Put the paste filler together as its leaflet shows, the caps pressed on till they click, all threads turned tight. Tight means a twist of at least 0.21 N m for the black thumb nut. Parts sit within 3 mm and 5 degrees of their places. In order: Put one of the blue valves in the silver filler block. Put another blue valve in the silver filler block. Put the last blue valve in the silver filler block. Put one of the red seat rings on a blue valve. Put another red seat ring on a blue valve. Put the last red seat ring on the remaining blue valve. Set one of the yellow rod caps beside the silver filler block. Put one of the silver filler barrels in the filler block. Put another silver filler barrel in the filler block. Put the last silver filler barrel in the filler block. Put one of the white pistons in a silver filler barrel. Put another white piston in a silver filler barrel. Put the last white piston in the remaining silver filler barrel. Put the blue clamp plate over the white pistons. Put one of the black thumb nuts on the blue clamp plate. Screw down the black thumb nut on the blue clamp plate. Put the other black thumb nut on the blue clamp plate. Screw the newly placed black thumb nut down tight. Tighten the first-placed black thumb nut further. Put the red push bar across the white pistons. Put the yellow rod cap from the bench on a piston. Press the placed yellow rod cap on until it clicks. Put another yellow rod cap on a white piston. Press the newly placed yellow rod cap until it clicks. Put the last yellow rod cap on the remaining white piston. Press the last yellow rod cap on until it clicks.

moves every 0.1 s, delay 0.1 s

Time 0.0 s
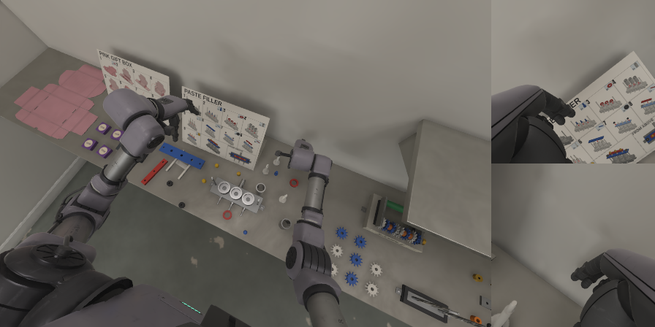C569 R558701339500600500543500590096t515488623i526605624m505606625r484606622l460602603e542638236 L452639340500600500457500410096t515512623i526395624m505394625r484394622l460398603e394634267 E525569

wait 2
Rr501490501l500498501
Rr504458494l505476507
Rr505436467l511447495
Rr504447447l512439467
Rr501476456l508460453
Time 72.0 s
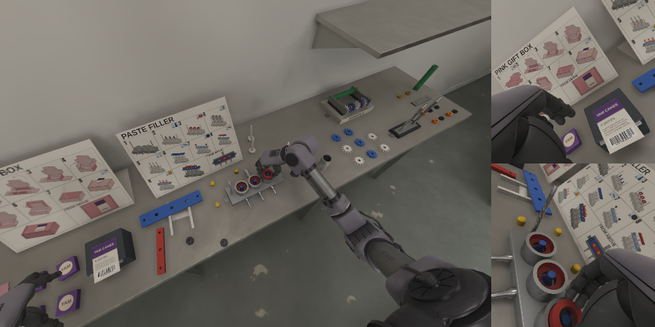C558 R523680347500600498405501530036t515520624i523571625m505571625r488543556l472540551e586649275 L387645240500600500556500417096t515512623i526395624m505394625r484394622l460398603e421641153 E466558

hold
hold
Rt500505500i500497500m500498500
Rt500501500i500499500m500499500
Rt500499500i500501500m500501500
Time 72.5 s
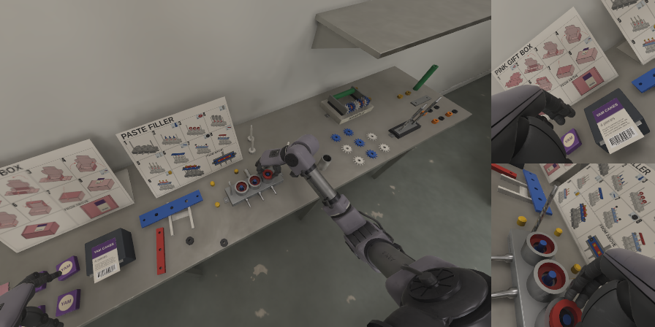C558 R523680347500600498405501530037t515519625i523571626m505571625r488543556l472540551e586649274 L387645240500600500556500417096t515512623i526395624m505394625r484394622l460398603e421641153 E466558

hold
Rt500499500i500502500m500502500
Rm500502500
Rt500496500i500504500m500505500
Rt500497500
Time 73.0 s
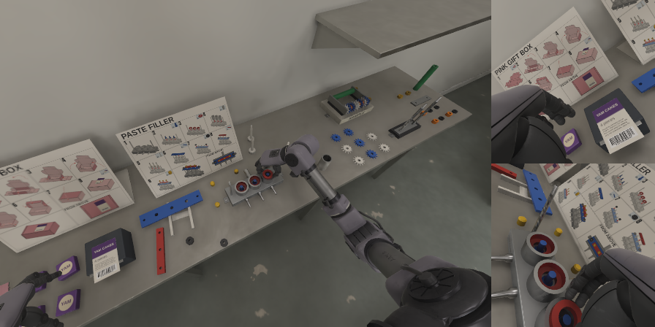C558 R523680347500600498405501530041t515517625i523574626m505574625r488543556l472540551e586649275 L387645240500600500556500417096t515512623i526395624m505394625r484394622l460398603e421641153 E466558

Rm500503500
Ri500502500m500502500r500499503l500499502
R500496500t500506500i500495500m500496500r500497510l501497509
R500488500t500507500i499494500m500495500
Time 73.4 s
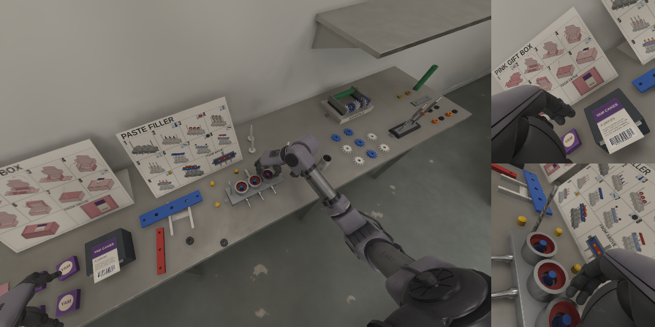C558 R523679347500600498405501530045t515516625i523576626m505577625r488541559l473539553e586649275 L387645240500600500556500417096t515512623i526395624m505394625r484394622l460398603e421641153 E466558

R492484503501503500500m500495500r500499507
R479486508501508500500t500505500i500496500m500496500
R464493512500513501500t500505499i500497499m500498499l500501500
R453500516500517500500t500501500i500499500m500499500
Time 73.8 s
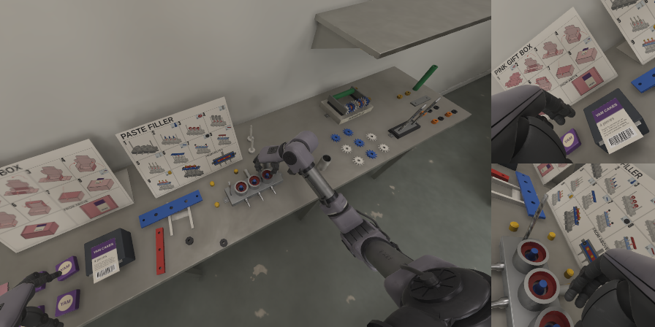C558 R518674349500600499407500537033t515523625i523570626m505571625r489540566l473537560e575651276 L387645240500600500556500417096t515512623i526395624m505394625r484394622l460398603e420641153 E466558

R449506517501518499500t500501500m500499500
R451510516501517499500
R459514514501515500500
R467517511501513500500
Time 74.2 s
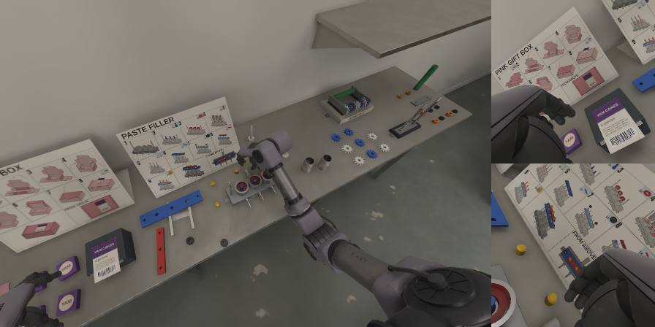C558 R496678356500600499421500561030t515524625i522570626m505570625r489540566l473538559e548652273 L387645240500600500556500417096t515512623i526395624m505394625r484394622l460398603e421641154 E466558

R477517507501509499500
R487517504501505499500
R494512503
R499506501
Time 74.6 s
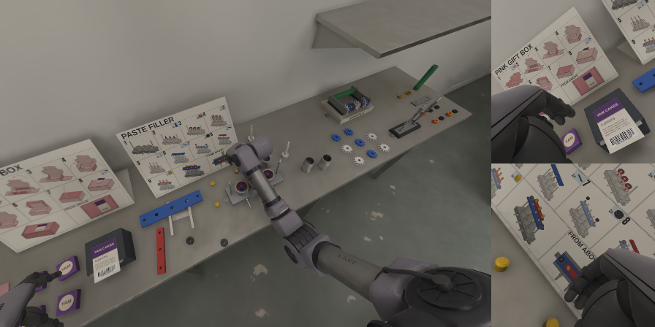C558 R489684359500600499426501568030t515524625i522570626m505570625r489540566l473538559e541650272 L387645240500600500556500417096t515512623i526395624m505394625r484394622l460398603e421641153 E466558

hold
hold
hold
R500509500
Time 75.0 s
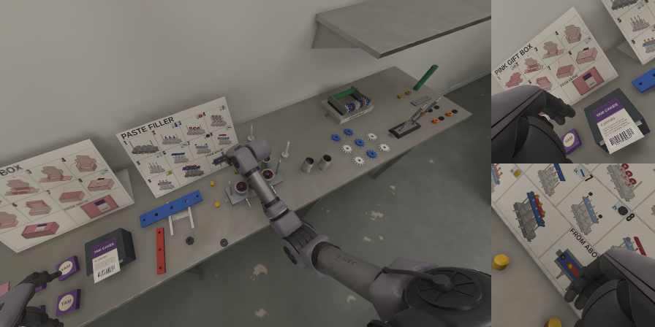C558 R489685359500600500426500568030t515524625i522570626m505570625r489540566l473538559e541650272 L387645240500600500556500417096t515512623i526395624m505394625r484394622l460398603e421641153 E466558

R500518500
R500521500
R500517501501500501500t500502500i500497500m500499500
R500514501t500506500i499494500m500495500
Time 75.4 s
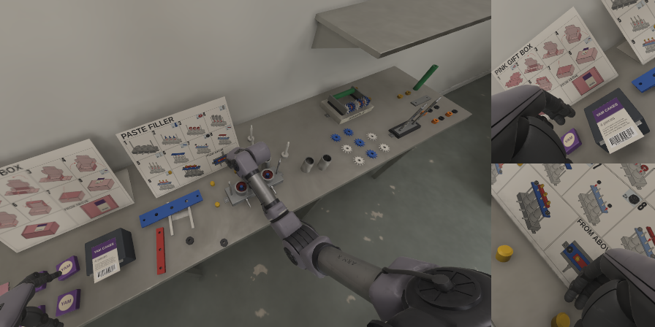C558 R489693359500600500426500568028t515525625i522568626m505569625r489540566l473538559e541651271 L387645240500600500556500417096t515512623i526395624m505394625r484394622l460398603e421641153 E466558

R501511500i499494500
Rt500505500i499493500m500495500
R500502500t500505500i499493500m500495500
Rt500505500i499493500m500495500
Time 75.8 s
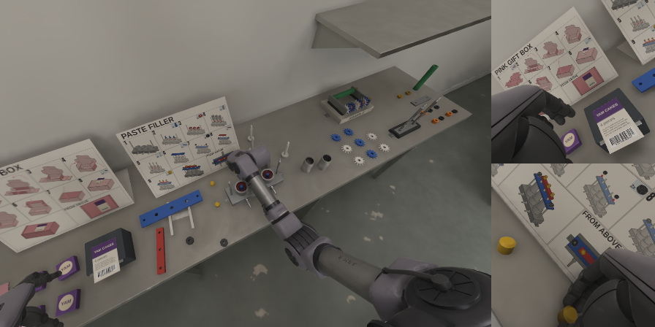C558 R489695359500600500426499568017t515530625i522562626m505563625r489540566l473538559e542651271 L387645240500600500556500417096t515512623i526395624m505394625r484394622l460398603e421641153 E466558

Rt500500499i500498499m500495500
Rt500500499m500495500
Rt501506498i499494498m500499499
Rt501515496i499491498m500497498r500500498l500500498
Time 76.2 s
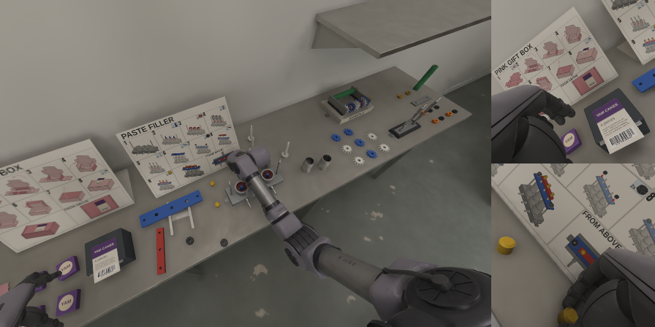C558 R489695359500600500426499568015t515530624i522560625m505559626r489540566l473538559e542651271 L387645240500600500556500417096t515512623i526395624m505394625r484394622l460398603e421641153 E466558

R500499500t502519495i499489497m500496497r500500497
R500496500i499490497m500495498l500500497
R500492500m500494498r500500497
R500484500r500500497l500500498
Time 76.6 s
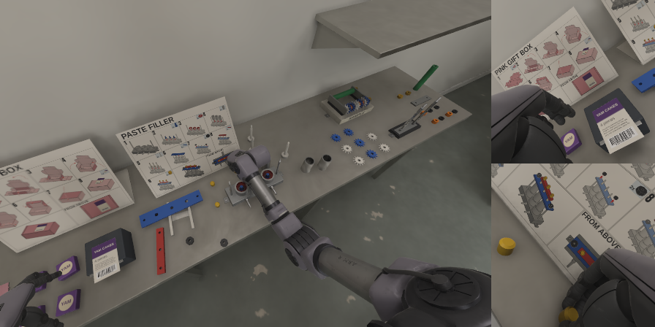C558 R489693359500600500426499568012t514532624i521559626m505560625r489540563l473538557e542651271 L387645240500600500556500417096t515512623i526395624m505394625r484394622l460398603e421641153 E466558

R500479500m500494497l500500498
R500484500r500500497l500500498
R500494500
Rr500501497l500501498
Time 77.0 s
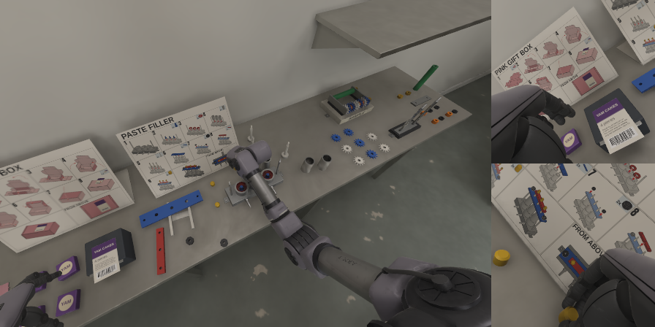C558 R489687359500600500426499568012t514532624i521559626m505560625r489540559l473538554e542651271 L387645240500600500556500417096t515512623i526395624m505394625r484394622l460398603e421641153 E466558

hold
R500499500
R502492498500499500500r500501498l500501498
R506484495500497500500
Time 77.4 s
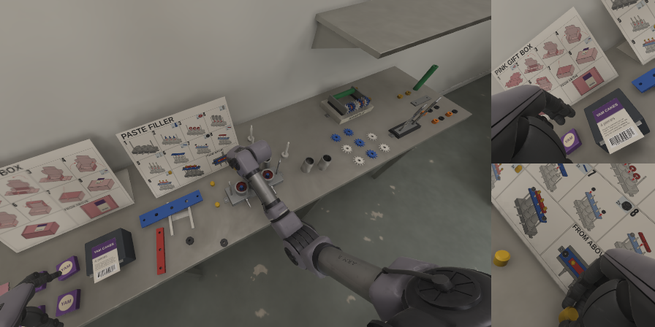C558 R490685358499600500426499567012t514532624i521559626m505560625r488542557l472539552e542651271 L387645240500600500556500417096t515512623i526395624m505394625r484394622l460398603e421641153 E466558

R514480488499493500500
R522479479499487500500i499489496r500501500l500501499
R527481466499480500500t503517495r500501500
R528485455499474500500t503519494i499488496m500493497
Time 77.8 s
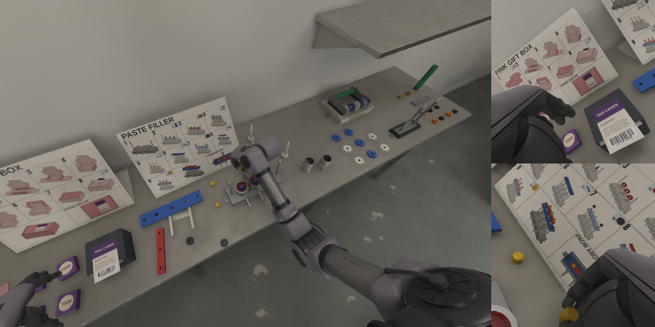C558 R498677350500600500415500553012t514532624i521559626m505560625r488543556l472540551e551654269 L387645240500600500556500417096t515512623i526395624m505394625r484394622l460398603e421641153 E466558

R523490447498470499500t504521493i499487496m500492497
R515496444498468499500t504522492i499487495
R504503442497468500500i499486495
R494509441497468500500t503521493
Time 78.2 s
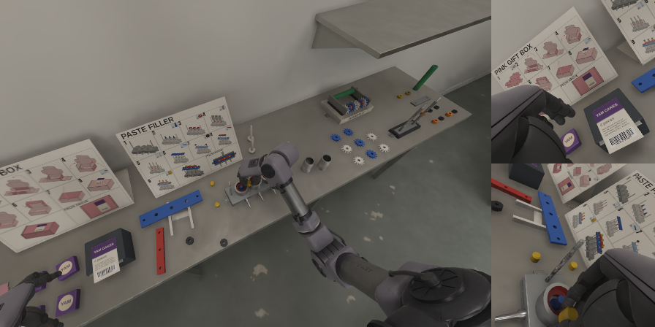C558 R504676324501600498400501506012t515533624i521559626m505559625r488543556l472541551e563657262 L387645240500600500556500417096t515512623i526395624m505394625r484394622l460398603e420641153 E466558

R484516445497471500500
R478522450498473500500
R480528464498481500500
R485531478499489500500
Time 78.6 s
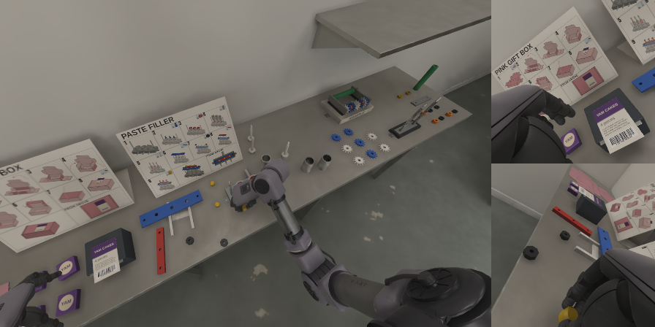C558 R497684307502600497403501475012t515533624i521559626m505559625r488543556l472541551e551659248 L387645240500600500556500417096t515512623i526395624m505394625r484394622l460398603e421641154 E466558

R492529489499495500500t503519494i499488496m500493497
R497525496t503517495i499489496m500494497
R500516500
R500508501t502516495
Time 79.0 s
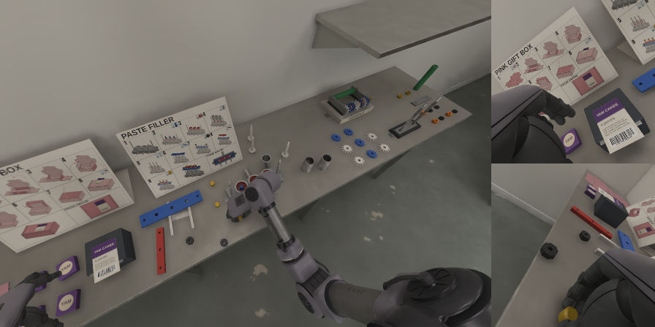C558 R495694304502600496404501470012t515532625i521559626m505559625r488543556l472541551e549659245 L387645240500600500556500417096t515512623i526395624m505394625r484394622l460398603e421641153 E466558

R500503500i499490497m500495498
hold
hold
Rt501508498i500495498m500497499
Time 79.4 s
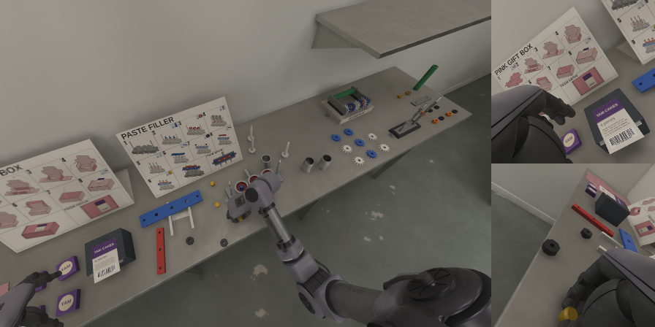C558 R495695304502600497404501471012t515532625i521559626m505560625r488543556l472541551e550659245 L387645240500600500556500417096t515512623i526395624m505394625r484394622l460398603e421641153 E466558

Rt500499500i500499500m500499500
Ri500501500m500500499
Rt500499500m500501500
Ri500501500
Rt500499500m500502500
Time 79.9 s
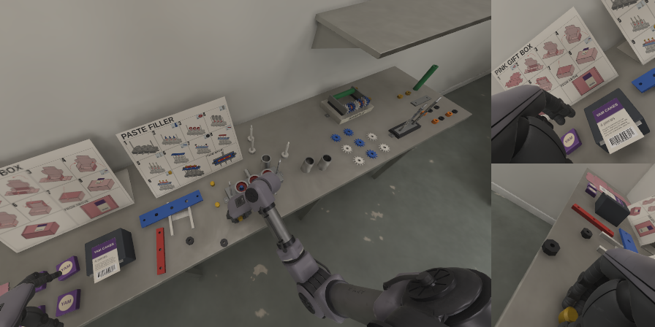C558 R495695304502600496404501471016t515530625i522561627m505561625r488543556l472541551e550659245 L387645240500600500556500417096t515512623i526395624m505394625r484394622l460398603e421641153 E466558

Rt500495500i501505499m500505500
Rt500492500i501511499m500510500r500498505l500498504
Rt500494499i501509499m500508500r500497506l500499504
Rt500498499m500504500r500498508l500499504
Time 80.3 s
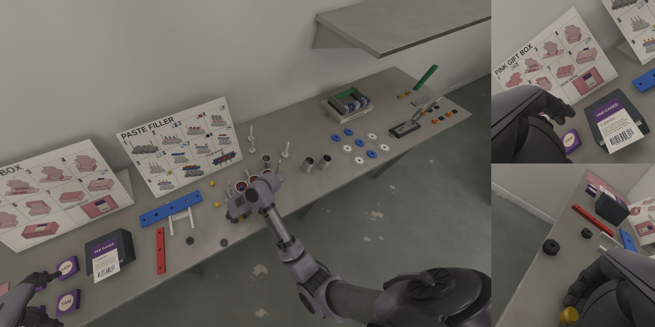C558 R495695304502600496404501471028t515525625i522567626m505568625r488542558l472539553e550659245 L387645240500600500556500417096t515512623i526395624m505394625r484394622l460398603e421641153 E466558

Ri500501500l500499505
Rt500501500i500499500r500500504
R500495500t500497500i500503500m500503500l500499504
R500485500t500493501i501507500m500507501
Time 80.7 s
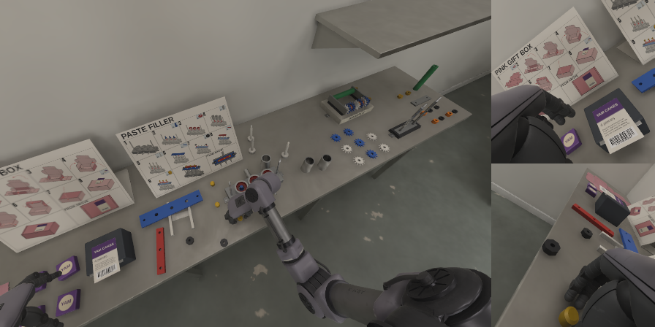C558 R495695304502600496404501471031t515524624i523570625m505570625r489540565l473538558e550659245 L387645240500600500556500417096t515512623i526395624m505394625r484394622l460398603e421641153 E466558

R500473501t500490500i501510500m500510500
R501463503t500491500i501508500m500508500
R504453510500503500500m500505500
R509446521500506500500
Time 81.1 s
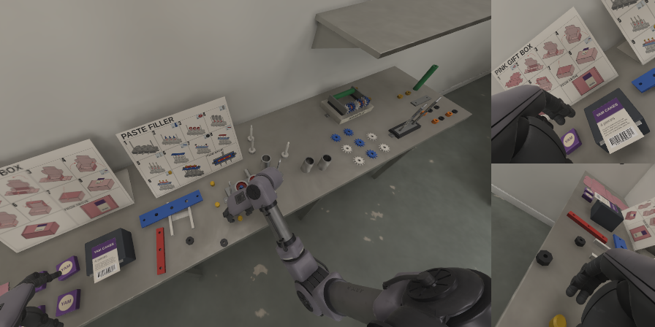C558 R495682305502600497404501471051t515514624i523580625m505580625r489540566l473538560e548659249 L387645240500600500556500417096t515512623i526395624m505394625r484394622l460398603e421641153 E466558

R514448533500510500500
R520454544501514500500
R524465553501517500500
R527476559501519500500
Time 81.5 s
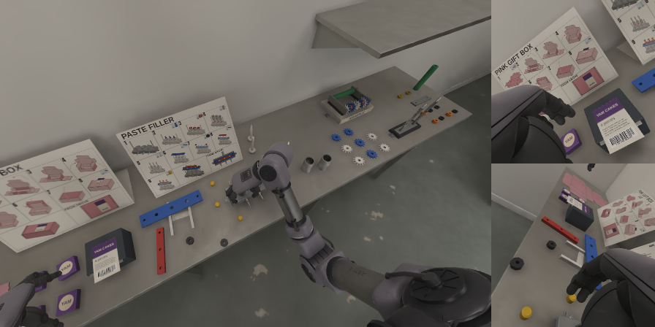C558 R502662320501600498401501487053t515513624i524581625m505581625r489540566l473538560e560654270 L387645240500600500556500417096t515512623i526395624m505394625r484394622l460398603e421641153 E466558

R529488563501521500500
R528499563501521501500
R527508561501520501500
R525515555502518500500
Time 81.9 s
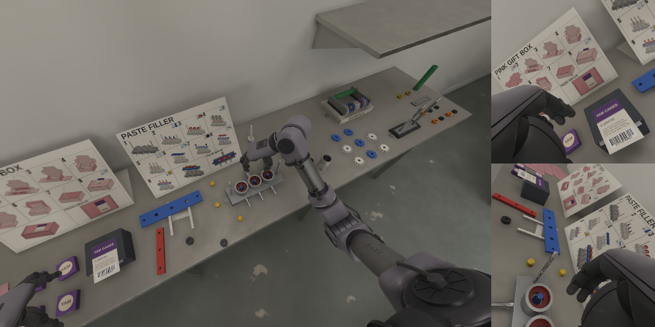C558 R515658349500600498402501520053t515513624i524581625m505581625r489540566l473538560e576645286 L387645240500600500556500417096t515512623i526395624m505394625r484394622l460398603e420641153 E466558

R521521545502515500500
R515526534502511500500
R511526524502508500500
R505524513
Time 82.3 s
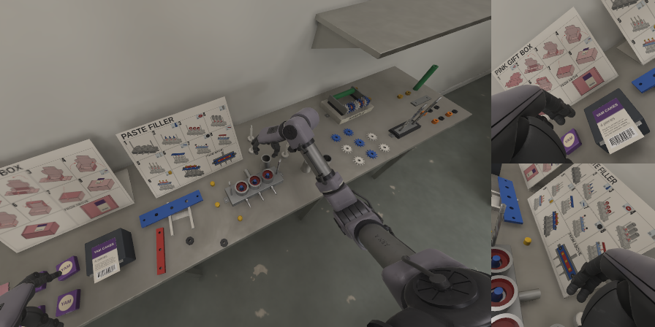C558 R522667365500600499407500537053t515513624i524581625m505581625r489540566l473538560e578643289 L387645240500600500556500417096t515512623i526395624m505394625r484394622l460398603e421641153 E466558

R502517504501502499500
hold
R500503500
hold
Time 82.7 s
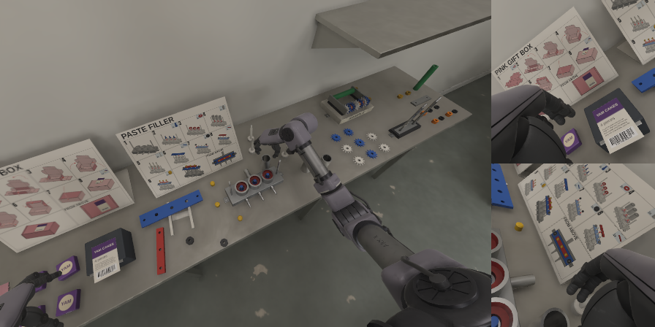C558 R523671366500600500408500539053t515513624i524581625m505581625r489540566l473538560e578643288 L387645240500600500556500417096t515512623i526395624m505394625r484394622l460398603e421641153 E466558

hold
hold
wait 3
R500510499
R500519500
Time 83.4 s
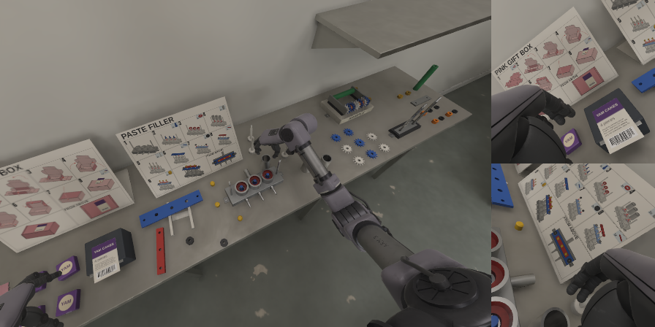C558 R523673366500600500408500539053t515513624i524581625m505581625r489540566l473538560e577644287 L387645240500600500556500417096t515512623i526395624m505394625r484394622l460398603e421641153 E466558

R500522500500500501500
R500519500t500503500i500498500m500498500
R500515500t500507500i500495500m500495500
R500511500m500495500
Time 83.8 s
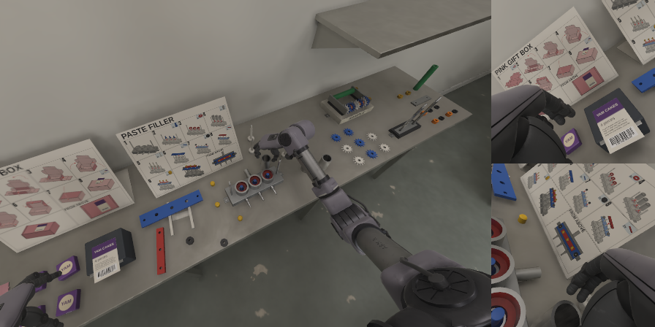C558 R523680366500600500408500539051t515514624i523580625m505580625r489540566l473538560e576645285 L387645240500600500556500417096t515512623i526395624m505394625r484394622l460398603e421641153 E466558

R500506500i500495500m500495500
Rt500499500i500495500m500495500
Ri499495500m500495500
Ri499495500m500495500
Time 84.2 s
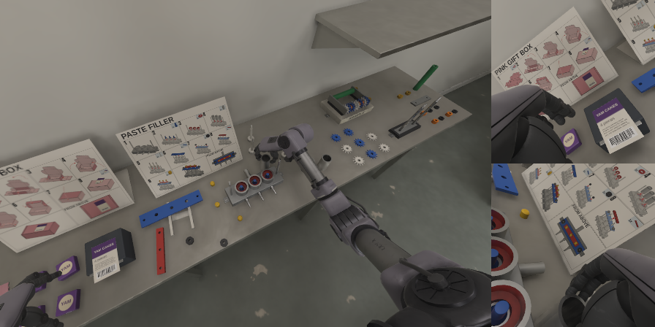C558 R523683366500600500408499539041t515517624i523573626m505573626r489540566l473538560e576646285 L387645240500600500556500417096t515512623i526395624m505394625r484394622l460398603e421641153 E466558

Ri499494500m500499500
Rt501513498i500494498m500495498r500500499l500500499
Rt502527494i499489497m500489496r500500497l500500497
R500499500t504538489i499484495m500484494
R500496500t504535489r500500497
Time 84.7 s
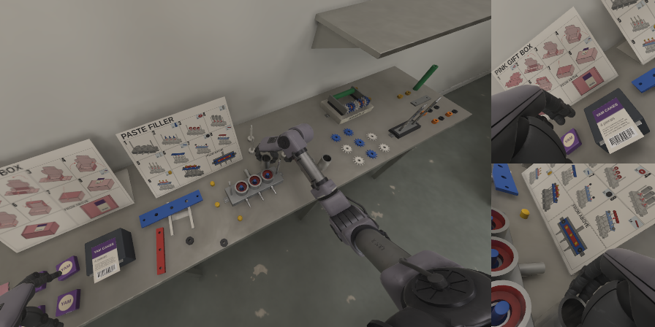C558 R523683366500600500408500539036t514519624i523570625m505570625r489540563l473538557e576646285 L387645240500600500556500417096t515512623i526395624m505394625r484394622l460398603e421641153 E466558

R500491500t504535489i499481495m500482494r500500497l500500498
R500483501l500500498
R500477501m500482493r500500497l500500498
R500482501r500501497l500500498
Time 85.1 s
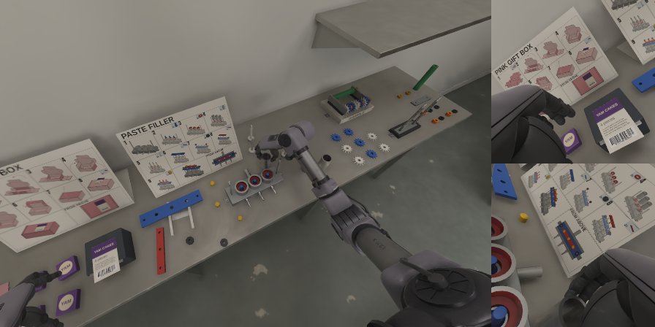C558 R523677366499600500408499539036t514519624i522570625m505570625r489540560l473538555e577645286 L387645240500600500556500417096t515512623i526395624m505394625r484394622l460398603e421641153 E466558

hold
Rt504535488r500501498l500501498
hold
Rr500501498l500501498
hold
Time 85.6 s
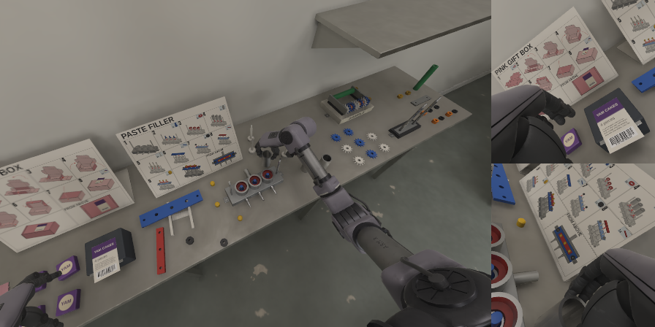C558 R523675366500600500408499539035t514519624i522570625m505570625r488542556l472539552e578644287 L387645240500600500556500417096t515512623i526395624m505394625r484394622l460398603e421641153 E466558

R500499501
Rr500501499l500501499
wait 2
R499491499
R497483497
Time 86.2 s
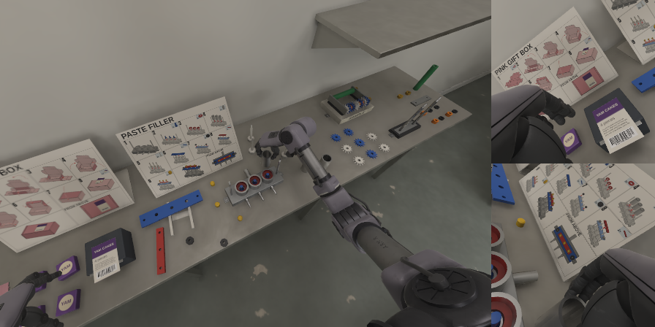C558 R523674366500600500408499539035t514519624i522570625m505570625r488543555l472540551e578644287 L387645240500600500556500417096t515512623i526395624m505394625r484394622l460398603e421641153 E466558

R493475491500500501500
R488473483500500502500
R480473472500501503500
R473476464500501504500
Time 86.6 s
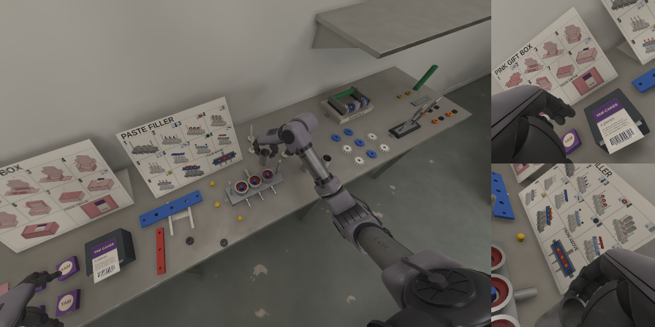C558 R518663359497600501408497539035t514519624i522570625m505570625r488543555l472540551e578645285 L387645240500600500556500417096t515512623i526395624m505394625r484394622l460398603e421641153 E466558

R468482458500501504500
R467488456499502505500
R470496459499502505500
R474501464500501504500
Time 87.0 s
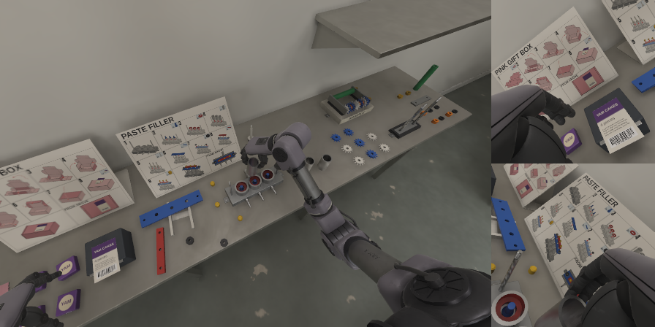C558 R504658341490600501410491542035t514519624i522570625m505570625r488543555l472540551e567653273 L387645240500600500556500417096t515512623i526395624m505394625r484394622l460398603e421641154 E466558

R479508473500500503500
R485513481
R492514490500500501500
R498511497
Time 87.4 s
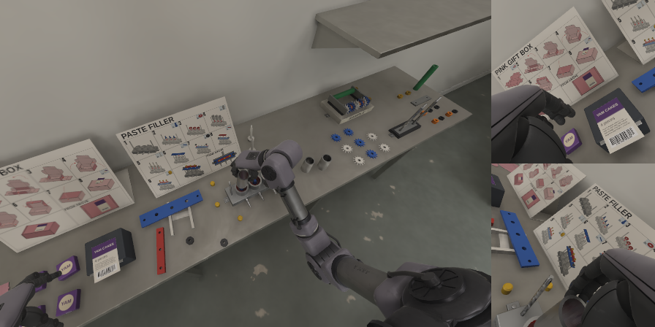C558 R497663332487599501410488542035t514519624i522570625m505570625r488543555l472540551e557657261 L387645240500600500556500417096t515512623i526395624m505394625r484394622l460398603e421641154 E466558

R500506500
hold
hold
hold
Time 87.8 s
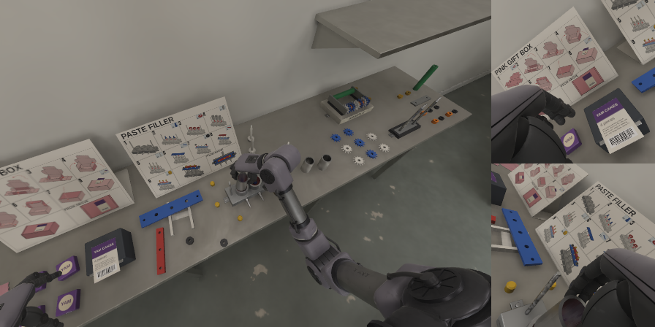C558 R497665332487599501410488542035t514519624i522570625m505570625r488543555l472540551e558658260 L387645240500600500556500417096t515512623i526395624m505394625r484394622l460398603e421641153 E466558

hold
R500501501
R499503502499500500500
R500505501
R501504501
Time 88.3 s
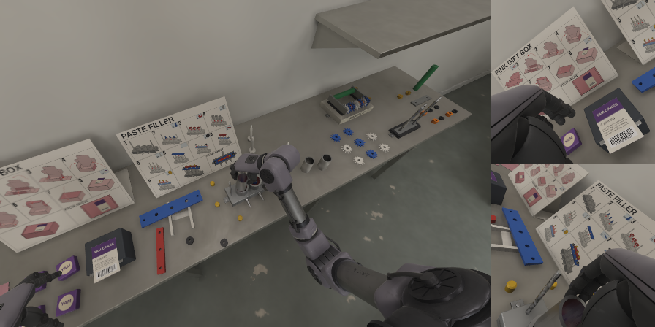C558 R497666333487599500410488542035t514519624i522570625m505570625r488543555l472540551e558658260 L387645240500600500556500417096t515512623i526395624m505394625r484394622l460398603e421641153 E466558

R502503500
R502501500500500499500
R500501500500500497500
R498502500500500495500
